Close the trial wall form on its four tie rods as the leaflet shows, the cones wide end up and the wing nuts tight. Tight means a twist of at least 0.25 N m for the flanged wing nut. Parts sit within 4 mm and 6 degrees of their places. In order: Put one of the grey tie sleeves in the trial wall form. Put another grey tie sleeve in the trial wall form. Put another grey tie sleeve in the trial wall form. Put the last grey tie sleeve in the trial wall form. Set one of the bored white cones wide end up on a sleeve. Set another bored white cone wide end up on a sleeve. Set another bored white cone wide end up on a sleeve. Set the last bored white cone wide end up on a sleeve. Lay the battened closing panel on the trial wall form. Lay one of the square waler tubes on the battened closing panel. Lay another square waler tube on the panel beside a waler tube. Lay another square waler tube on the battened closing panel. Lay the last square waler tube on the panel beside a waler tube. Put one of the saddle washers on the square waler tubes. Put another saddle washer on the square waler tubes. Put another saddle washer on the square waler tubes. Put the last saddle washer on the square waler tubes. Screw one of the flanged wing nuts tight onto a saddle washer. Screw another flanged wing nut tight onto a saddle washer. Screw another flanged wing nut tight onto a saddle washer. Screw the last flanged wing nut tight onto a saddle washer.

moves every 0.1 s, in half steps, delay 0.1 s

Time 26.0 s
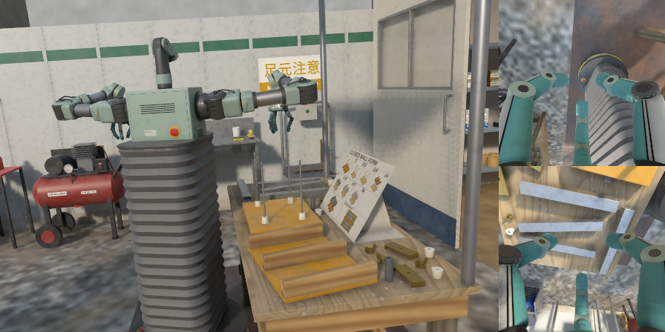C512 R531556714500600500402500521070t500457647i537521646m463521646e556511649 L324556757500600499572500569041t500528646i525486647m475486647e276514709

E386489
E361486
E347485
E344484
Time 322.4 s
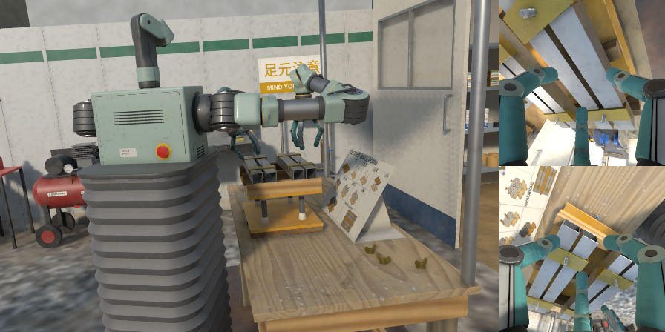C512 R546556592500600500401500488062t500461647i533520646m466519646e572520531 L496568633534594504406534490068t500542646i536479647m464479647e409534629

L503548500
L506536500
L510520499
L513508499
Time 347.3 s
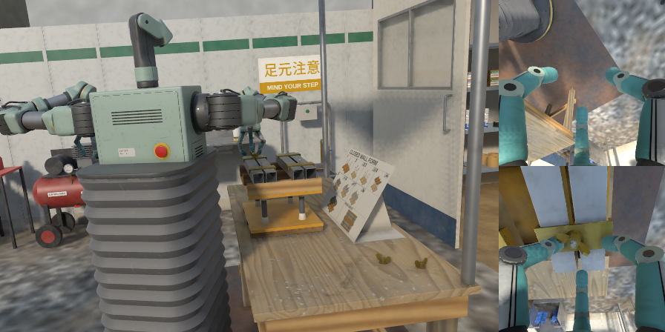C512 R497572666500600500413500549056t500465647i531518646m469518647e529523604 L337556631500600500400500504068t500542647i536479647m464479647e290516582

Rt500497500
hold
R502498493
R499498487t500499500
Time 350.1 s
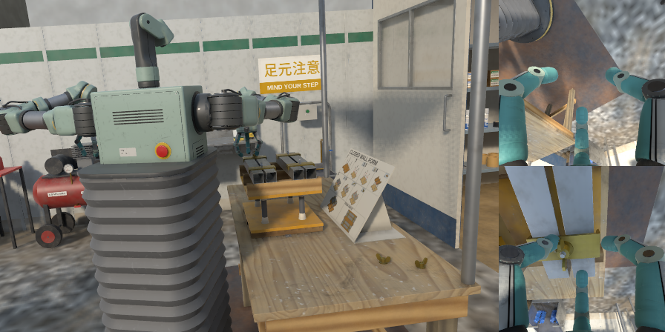C512 R493573662501600501412500548058t500461647i531518646m469518647e530523603 L337556631500600500400500504068t500542647i536479647m464479647e289516582

R472496495t500512497
Rt500514497
R479498494t500516497
Rt500517496
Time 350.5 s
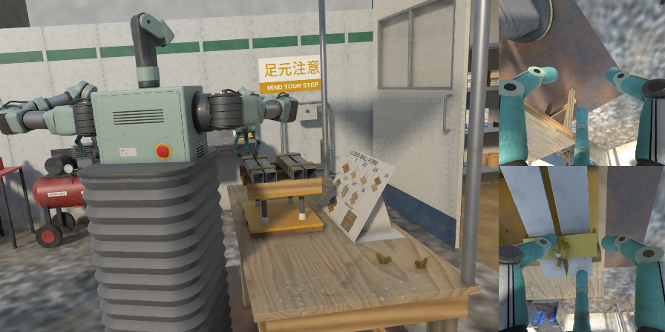C512 R492573662501600501412501548060t500458647i531518646m469518647e529523603 L338556631500600500400500504068t500542647i536479647m464479647e290516582

Rt500518496
Rt500520496
Rt500521495
Rt500521495
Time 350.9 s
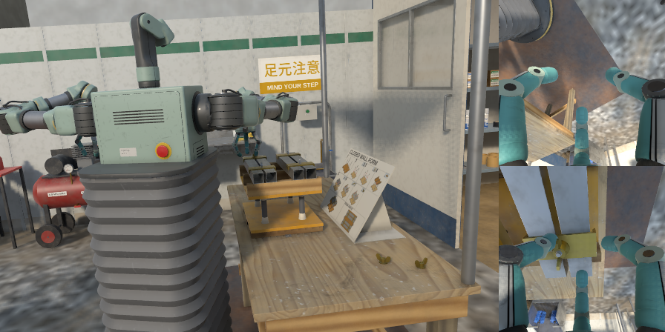C512 R491573662501600501412501548060t500459647i531518646m469518647e529523604 L338556631500600500400500504068t500542647i536479647m464479647e290516582

Rt500522494
Rt500523494
Rt500523494
Rt500524493
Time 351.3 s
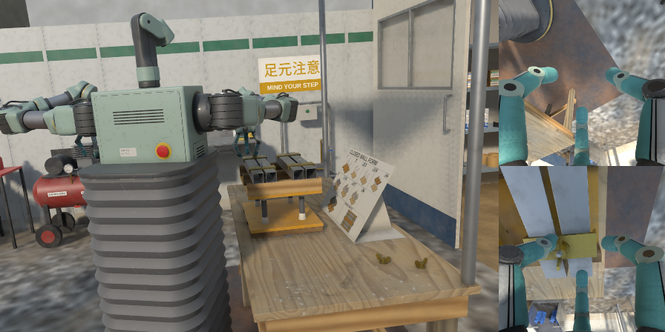C512 R492573662501600501412501548059t500460647i531518646m469518647e529523604 L338556631500600500400500504068t500542647i536479647m464479647e290516582

R488496495t500524493
R497496497t500524493
R509494498t500524493
R516488500t500523493
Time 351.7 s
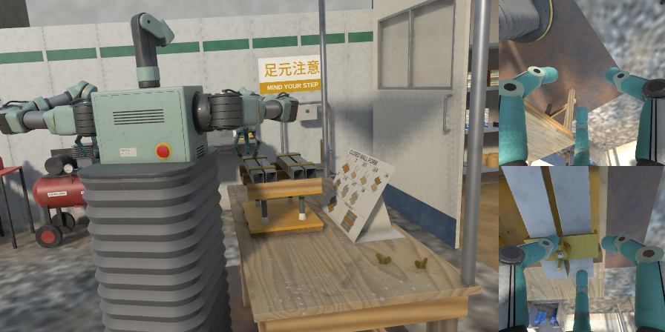C512 R492573662501600500413501549057t500463647i531518646m469518647e529523603 L338556631500600500400500504068t500542647i536479647m464479647e290516582

R513462502t500520493
R505434503
R500420503t500512495
R497426500t500501499
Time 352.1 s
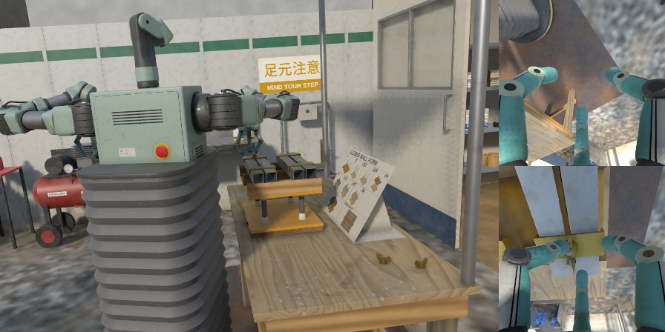C512 R495569662500600500413500549047t500477643i531518646m469518647e531521602 L337556631500600500400500504068t500542647i536479647m464479647e289516582

R502450496t500485505
Rt500483505
Rt500487504
hold
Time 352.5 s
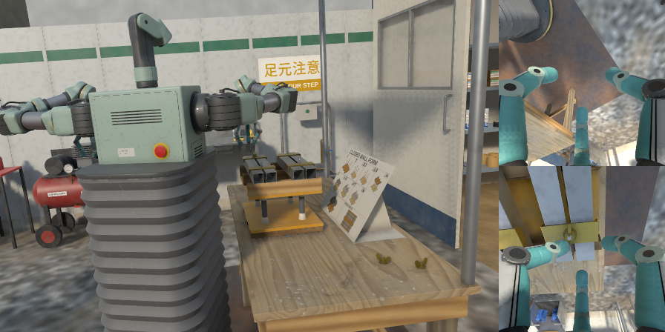C512 R494560662500600500413500549052t500470645i531518646m469518647e530515603 L337556631500600500400500504068t500542647i536479647m464479647e289516582

hold
hold
hold
Re495490504
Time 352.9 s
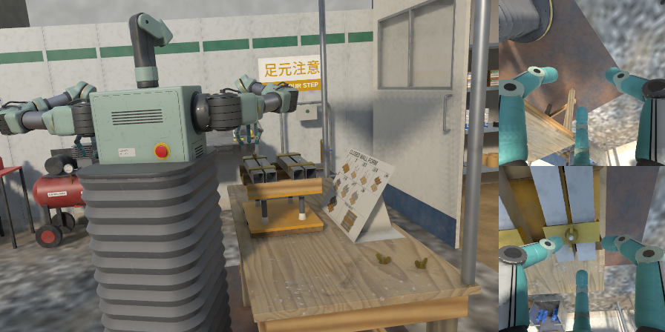C512 R494560662500600500413500549056t500465647i531518646m469518647e530515603 L337556631500600500400500504068t500542647i536479647m464479647e290516582

Re499476498
Re499462498
Re499454496
Re496446495
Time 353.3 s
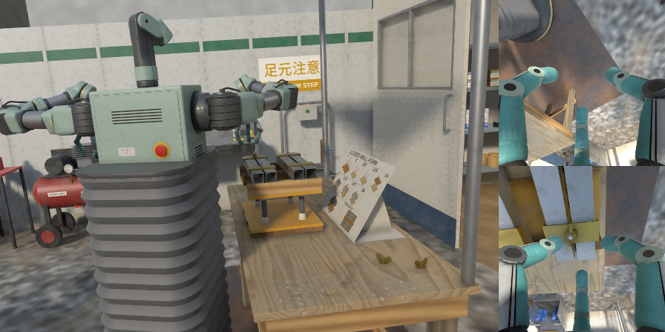C512 R494560662500600500413500549056t500465647i531518646m469518647e531512602 L337556631500600500400500504068t500542647i536479647m464479647e290516582

R502496499e493444495
Re490442495
Re487448498
hold
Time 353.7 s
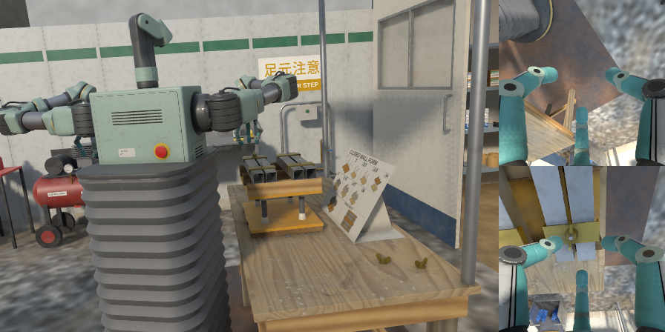C512 R494560662501600500413500549056t500465647i531518646m469518647e530503601 L337556631500600500400500504068t500542647i536479647m464479647e290516582

hold
Re493490501
hold
hold
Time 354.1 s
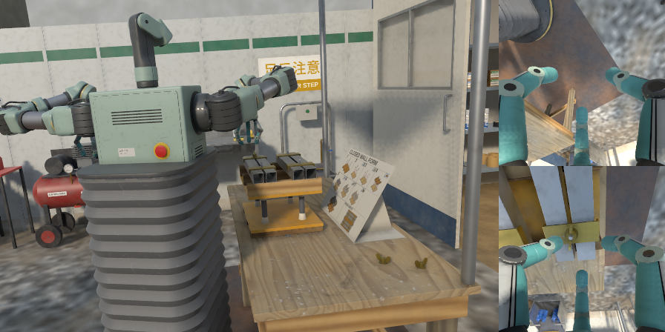C512 R494560662500600500413500549056t500465647i531518646m469518647e530498601 L337556631500600500400500504068t500542647i536479647m464479647e290516582

hold
hold
R512492484t500506500i496497500m504497500
R526486469500502500500
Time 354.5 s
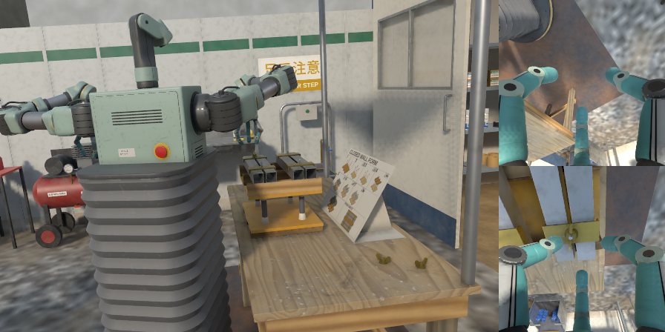C512 R494560662500600500413500549056t500465647i531518646m469518647e529498601 L337556631500600500400500504068t500542647i536479647m464479647e290516582

R552478438500504500500t500504500i496498500m504498500
R578470410500508500500t500503499i497498499m503498499
R598470385500510500500t500500499i498499500m502499500
R612474370500512500500t500499500
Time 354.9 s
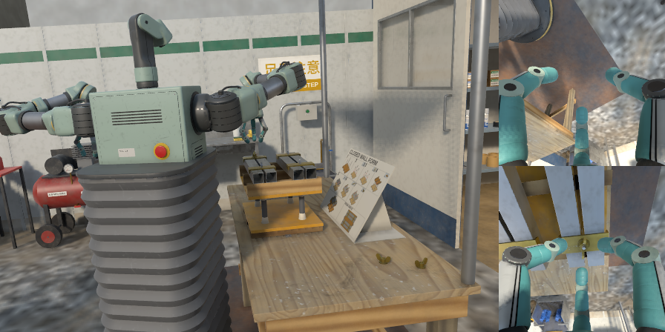C512 R502557654501600500414500551044t500471646i526515646m474515646e537496595 L337556632500600500400500504068t500542647i536479647m464479647e290516582

R617484363498516501500t500499501
R616492362498516501500
R605498374498516501500
R592502390498514501500
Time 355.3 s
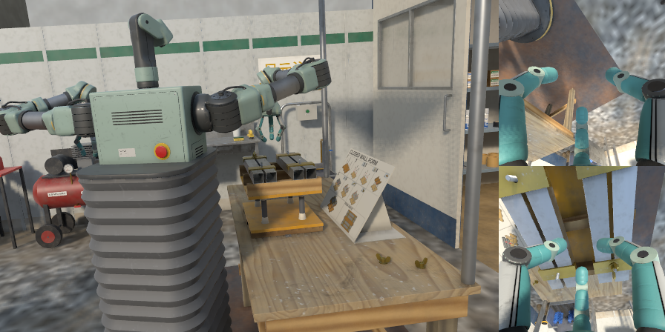C512 R520554633500600500418500558044t500470647i526515646m474515647e554495575 L337556631500600500400500504068t500542647i536479647m464479647e290516582

R574504411500512500500
R560508426500510500500
R557510432499510498500
R559512427499510498500
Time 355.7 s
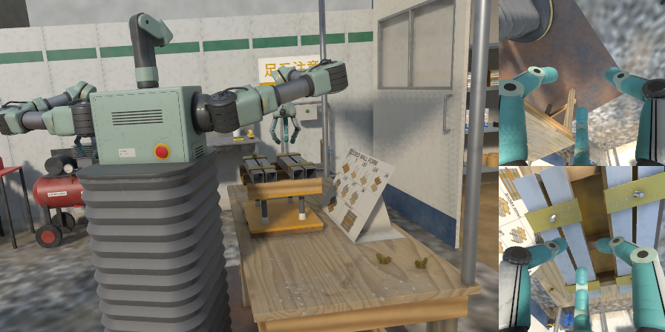C512 R532555619500600501422499563044t500470647i526515646m474515647e564499558 L337556631500600500400500504068t500542647i536479647m464479647e290516582

R563514423499512498500
R566516421500512500500
R575522410500514500500
R588528397498516501500
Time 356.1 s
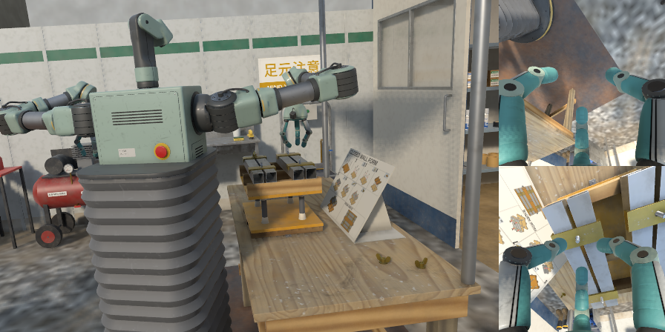C512 R541558608500600500426500567044t500470647i526515646m474515647e569503545 L337556631500600500400500504068t500542647i536479647m464479647e290516583

R600538381500520500500
R608546371500522500500
R609554367500524500500
R611558368499524498500
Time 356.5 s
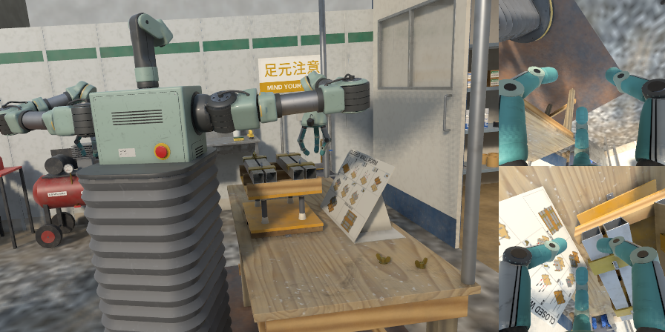C512 R557564590500600501434499575044t500470647i526515646m474515647e572512524 L337556631500600500400500504068t500542647i536479647m464479647e290516583

R608564371497522500500e476578375
R605568374499522498500
R597572380499522498500
R593572387499520498500
